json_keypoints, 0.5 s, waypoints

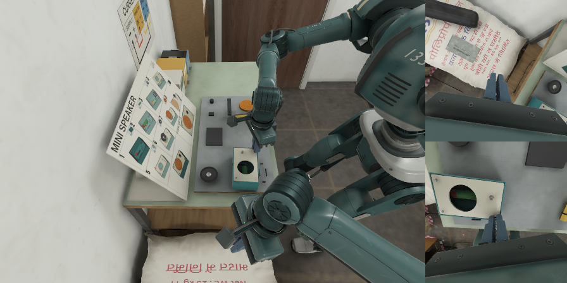R 409 51 896, 0 -1 -100, 31 -95 1, 4. L 488 369 972, 33 10 -94, 31 -95 0, 4. Base. Camera 517 496 1489, 5 -62 -78, -100 -4 -3
{"right": {"points": [408.9, 52.0, 1015.7, 404.8, 62.8, 895.6, 412.3, 39.7, 895.7]}, "left": {"points": [447.8, 356.9, 1084.1, 491.3, 357.9, 971.6, 483.9, 380.7, 971.5]}, "base": [0.0, 0.0, 0.000]}

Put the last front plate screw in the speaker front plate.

{"right": {"points": [408.6, 51.0, 1015.0, 402.4, 70.0, 895.1, 414.4, 32.5, 895.0]}, "left": {"points": [448.2, 356.9, 1084.2, 491.7, 356.5, 971.6, 483.5, 382.1, 971.5]}, "base": [-0.2, 0.0, 0.000]}
